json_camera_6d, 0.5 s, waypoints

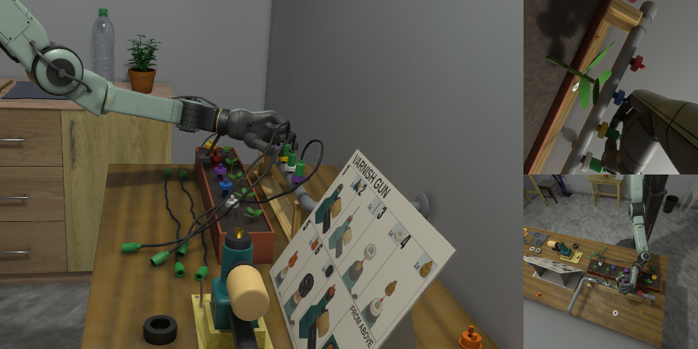R 66 -56 1412, 66 45 -61, 74 -26 61, 8, tips 19 35 129, 25 70 129, 8 55 76, -13 51 67. Base. Camera 564, 7 -94 -33
{"arm": {"position": [0.066, -0.056, 1.412], "rotation": [-0.116, 0.855, 0.506, 0.744, -0.263, 0.614], "gripper": 0.008, "thumb": [0.019, 0.035, 0.129], "index": [0.025, 0.070, 0.129], "middle": [0.008, 0.055, 0.076], "ring": [-0.013, 0.051, 0.067]}, "base": [0.000, 0.000, 0.000]}

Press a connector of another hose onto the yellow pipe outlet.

{"arm": {"position": [0.067, -0.055, 1.413], "rotation": [-0.116, 0.856, 0.505, 0.745, -0.261, 0.614], "gripper": 0.019, "thumb": [0.022, 0.031, 0.128], "index": [0.023, 0.084, 0.130], "middle": [0.008, 0.054, 0.086], "ring": [-0.013, 0.048, 0.078]}, "base": [0.000, 0.000, 0.000]}
